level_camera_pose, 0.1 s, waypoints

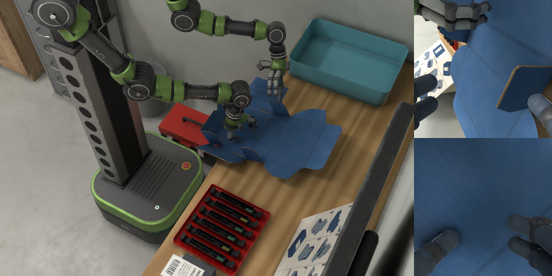R 69 1490 1122, 33 92 21, 77 -39 50, 45, tips 0 -32 145, 12 31 146, -12 31 146. L 192 1412 1233, -12 45 -88, 33 86 39, 84, tips 0 51 145, 12 -50 146, -12 -50 147. Base. Camera 1522, -4 80 59, 100 5 0
R517873530533592521577461550045t500500500i500500500m500500500 L548853558488545412533586539084t500500500i500500500m500500500 B500500500

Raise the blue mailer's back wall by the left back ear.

R517875530534591522577459550059t500485502 L554852556480545413551580530084m500499500
